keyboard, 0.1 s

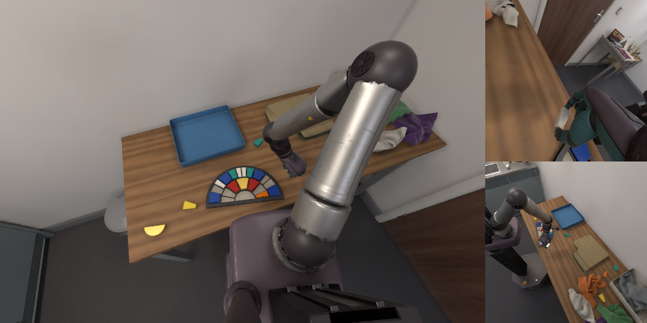R 212 729 369, 1 100 5, 84 2 -55, 27, tips 15 19 124, 15 76 125, 6 45 63, -10 42 56, -22 41 51. Base. Camera 803, 0 87 49, 100 0 0

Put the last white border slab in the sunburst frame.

> a9 q7 x15
